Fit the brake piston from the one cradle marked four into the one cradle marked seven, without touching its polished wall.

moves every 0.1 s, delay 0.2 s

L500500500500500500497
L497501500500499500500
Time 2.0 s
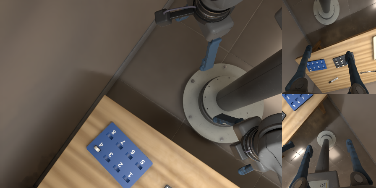C579 R534649315500600500461500592124e519604395 L559667254500600500540500408124e605614185

L492502500501496500487
L483504500503491499500
L472506499505485499482
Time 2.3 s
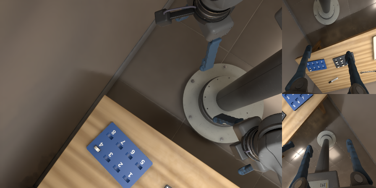C579 R534649315500600500461500592124e519604395 L558667254500600500540500409124e604614185

L463508499506481499500
L459510499507478499491
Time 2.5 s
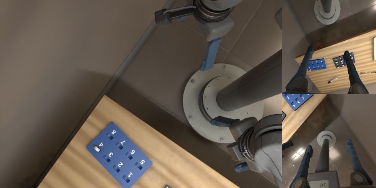C579 R534649315500600500461500592124e519604395 L555667254501600502546502411106e603615186

L458510499507478499500
L457511499507478499490
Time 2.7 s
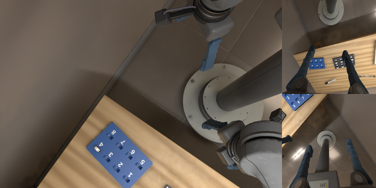C579 R534649315500600500461500592124e519604395 L548669254501600506556504417096e600618187

L457511499507478500500
L457511499507477500490
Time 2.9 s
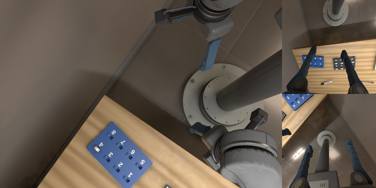C579 R534649315500600500461500592124e519604395 L541670253501599510566507425087e598621189

L457511499507477500500
L457511499507477500490e484520512
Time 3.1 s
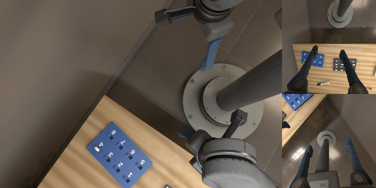C579 R534649315500600500461500592124e519604395 L534672253500599515575509435077e595623190

L457512500507478499500
L458512500507478499491
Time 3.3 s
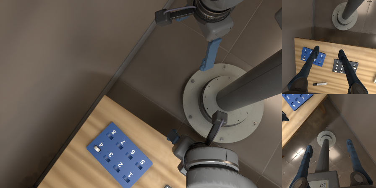C579 R534649315500600500461500592124e519604395 L527674253499598519584511446067e592626192

L458512499507478500500
L458512499507478500490
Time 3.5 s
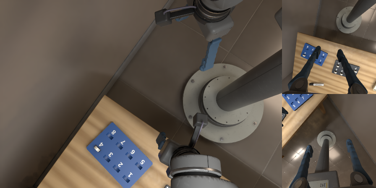C579 R534649315500600500461500592124e519604395 L519676253497597522590512458057e589629195

L458513499506478500500
L458514499506477500490
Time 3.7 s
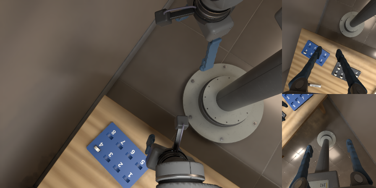C579 R534649315500600500461500592124e519604395 L512678253495596526595513471048e587632197

L457514499507477500500
L458515499507477500493
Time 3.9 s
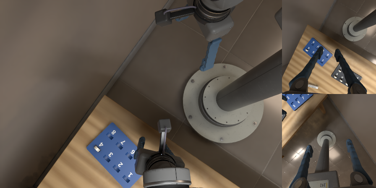C579 R534649315500600500461500592124e519604395 L505680253492595529598513484038e584634200

L458515499507478499500
L459516499507478499500
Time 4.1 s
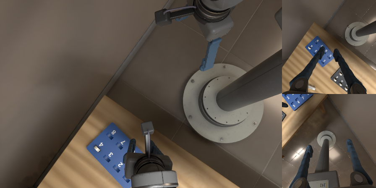C579 R534649315500600500461500592124e519604395 L498683252489594531599513498028e581637204

L459517499507478500500
L459519499507477500500
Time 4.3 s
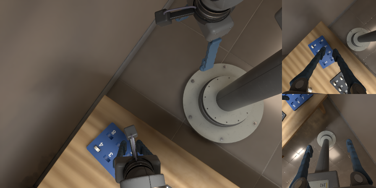C579 R534649315500600500461500592124e519604395 L491686252485593534599511511026e578639208

L460520499506477500500
L461521499506477500500
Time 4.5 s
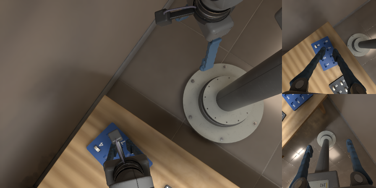C579 R534649315500600500461500592124e519604395 L484689252482592536596510524026e576641212

L463524499506477500500
L464526499507477500500
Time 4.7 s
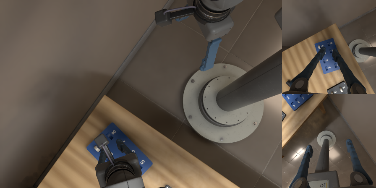C579 R534649315500600500461500592124e519604395 L477692252478590536592508538026e573643217

L469528499506479500500
L476529499506481500500
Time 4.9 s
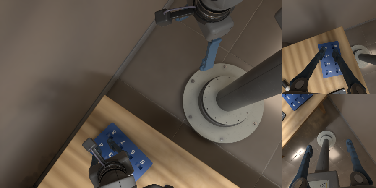C579 R534649315500600500461500592124e519604395 L471696252473589537587505550026e571645222

L484525499504484500500
L491519499503488500500
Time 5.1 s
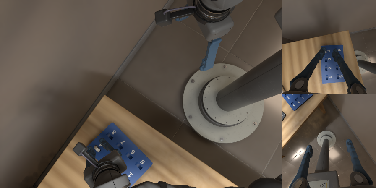C579 R534649315500600500461500592124e519604395 L466701252470588537580502560026e569646226

L495512500
L498505500501497501500
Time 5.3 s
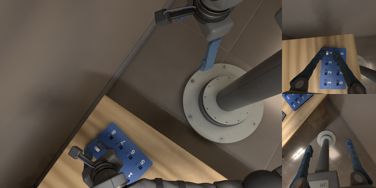C579 R534649315500600500461500592124e519604395 L463705251467587536574500567026e569649228

hold
hold
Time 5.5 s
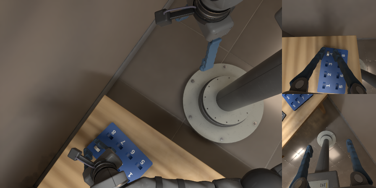C579 R534649315500600500461500592124e519604395 L463707251465587536571500570026e569649228

hold
L500501500500500500494
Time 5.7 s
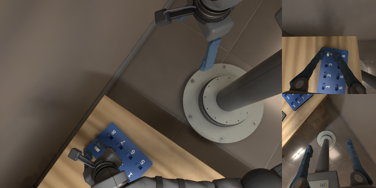C579 R534649315500600500461500592124e519604395 L463707251465586536571500570026e569650227

L500507500
L500514500
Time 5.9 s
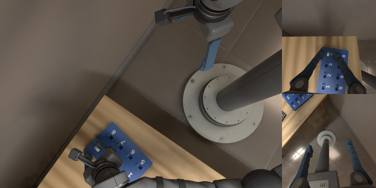C579 R534649315500600500461500592124e519604395 L463707251465586536571500570026e569650227

L500520501
L500521501
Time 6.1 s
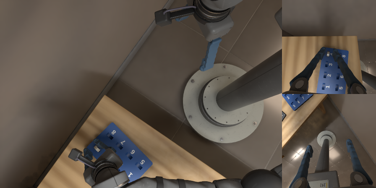C579 R534649315500600500461500592124e519604395 L463709251465586536571500570026e569651228

L500518500
L500513499499499500500
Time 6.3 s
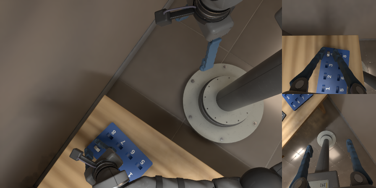C579 R534649315500600500461500592124e519604395 L463712251465586536571500570026e569652229

L500507500
L500503500
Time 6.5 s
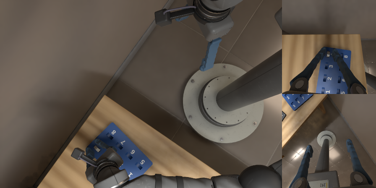C579 R534649315500600500461500592124e519604395 L463715251465586536571500570020e569653230

hold
L500500500500500500487
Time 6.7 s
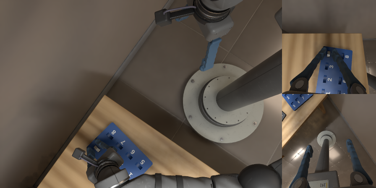C579 R534649315500600500461500592124e519604395 L463716251465587535571500571020e569654230

hold
hold
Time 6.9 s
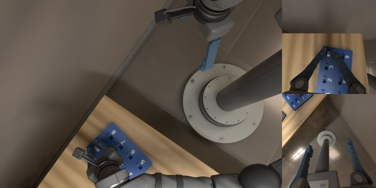C579 R534649315500600500461500592124e519604395 L463717251465587535571500571015e569654230

hold
hold
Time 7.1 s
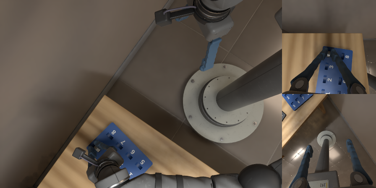C579 R534649315500600500461500592124e519604395 L463716251465587535571500571009e569654230

hold
L500497500
L500495500
L500491500e500500500
L501489500
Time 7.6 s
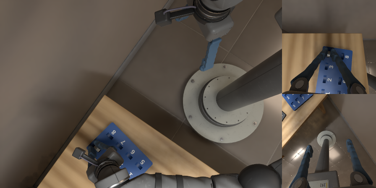C579 R534649315500600500461500592124e519604395 L463716251465587535571500571009e569653230

L505488500
L510488500
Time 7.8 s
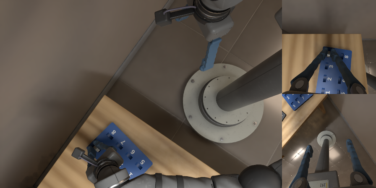C579 R534649315500600500461500592124e519604395 L463714252465587535571500571009e569653229

L517489501
L523492503
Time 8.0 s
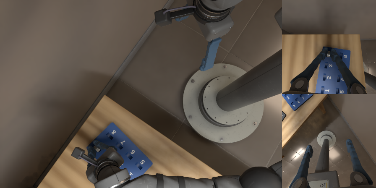C579 R534649315500600500461500592124e519604395 L464712251464587535570500571009e571654226

L526496503
L528499503
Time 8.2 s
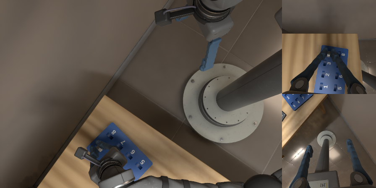C579 R534649315500600500461500592124e519604395 L467710252464587535570501571009e574656221

L528503503
L527506503
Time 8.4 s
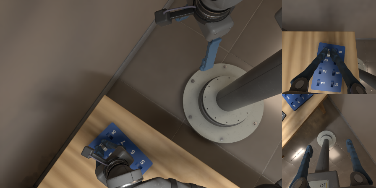C579 R534649315500600500461501592124e519604395 L472710252464587534570501571009e578658216

L521508503
L516509502
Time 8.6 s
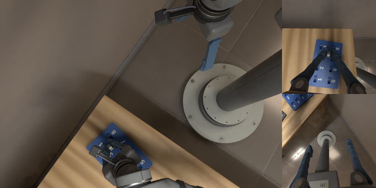C579 R534649315500600500461501592124e519604395 L477710253464587535570501571009e581661212

L509507502
L505507500
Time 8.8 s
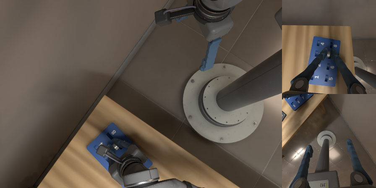C579 R534649315500600500461500592124e519604395 L480712253464587535570501571009e584662210

hold
hold
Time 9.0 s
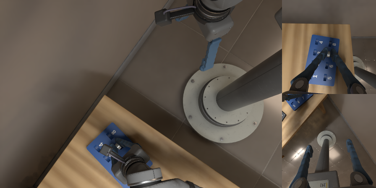C579 R534649315500600500461500592124e519604395 L481713253464587535570500571009e585663209

hold
hold
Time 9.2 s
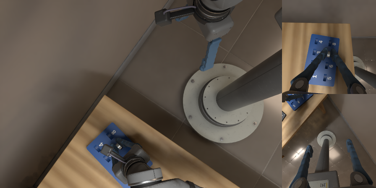C579 R534649315500600500461500592124e519604395 L481714253465587535571500571009e585663209

L500500501
L500501501
L500503501
L501505500
L500505500
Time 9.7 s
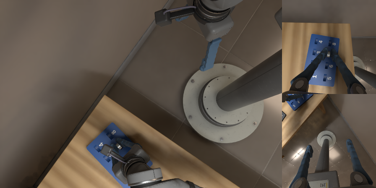C579 R534649315500600500461500592124e519604395 L481714254465587535571500571009e585664209

L500505500
L500505500
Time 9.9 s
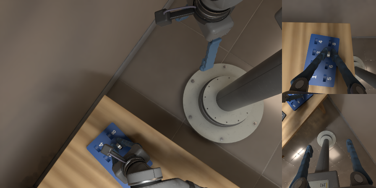C579 R534649315500600500461500592124e519604395 L481715254465587535571500571009e585664209

L500505500
hold
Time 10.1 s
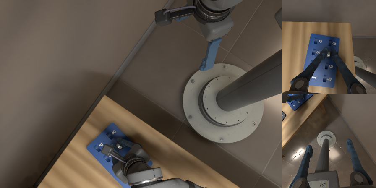C579 R534649315500600500461500592124e519604395 L481716254465587535571500571009e585664209

hold
hold
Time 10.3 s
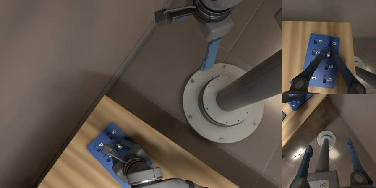C579 R534649315500600500461500592124e519604395 L481716254465587535571500571009e585665209

hold
L500500500500500500511
hold
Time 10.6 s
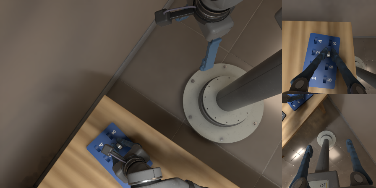C579 R534649315500600500461500592124e519604395 L481717254465587535571500571009e585665210

hold
hold
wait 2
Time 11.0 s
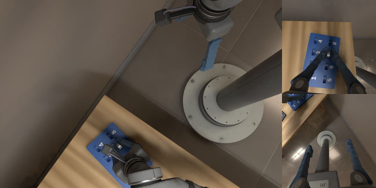C579 R534649315500600500461500592124e519604395 L481717254465587535571500571014e585665210

L500498500
L500495500
